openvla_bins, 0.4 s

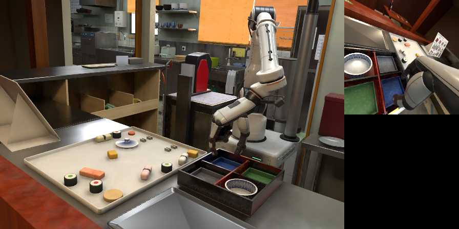R 189 129 1008, -5 96 29, -99 -2 -11, 37, tips 21 26 176, 21 107 178, 9 62 105, -14 57 94, -30 55 85. Base. Camera 1407, 5 -96 -28

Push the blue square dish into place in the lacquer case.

128 140 132 128 128 128 70 128 128 128 128 128 128 128 128 128 128 128 128 128 128 128 128 128 128
